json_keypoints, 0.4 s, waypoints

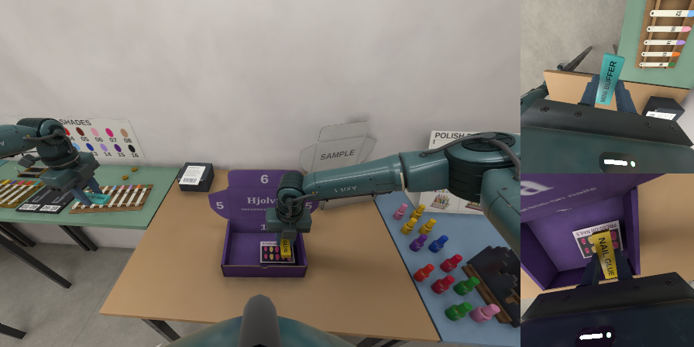R 437 -71 910, 1 0 -100, -1 -100 0, 26. L 523 487 1003, 0 0 -100, 99 -16 0, 30. Base. Head 0 40. Camera 114 0 1433, 77 0 -64, 0 -100 0
{"right": {"points": [435.9, -71.5, 1029.8, 436.7, -48.5, 909.8, 436.5, -94.3, 909.8]}, "left": {"points": [522.6, 487.0, 1123.3, 547.1, 482.8, 1003.3, 498.0, 490.6, 1003.3]}, "base": [0.0, 0.0, 0.000], "head": [-0.002, 0.699]}

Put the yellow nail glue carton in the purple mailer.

{"right": {"points": [437.4, -69.9, 975.6, 438.4, -47.7, 855.6, 438.2, -92.1, 855.6]}, "left": {"points": [523.0, 487.0, 1123.0, 546.3, 483.0, 1003.0, 499.6, 490.5, 1003.0]}}
